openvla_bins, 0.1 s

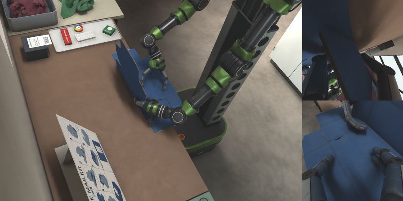R 12 -79 1541, -18 98 9, -98 -16 -14, 95, tips 0 -57 145, 12 55 147, -12 55 147. L -53 -3 1464, -55 -33 76, -79 -6 -61, 33, tips 0 28 146, 12 -21 145, -12 -24 147. Base. Camera 1223, 14 -57 -81

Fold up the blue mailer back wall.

128 128 128 128 128 128 197 128 128 128 128 128 128 128 128 128 128 128 128 128 128 128 37 128 128 128 128 127 128 128 128 128 128 128 128
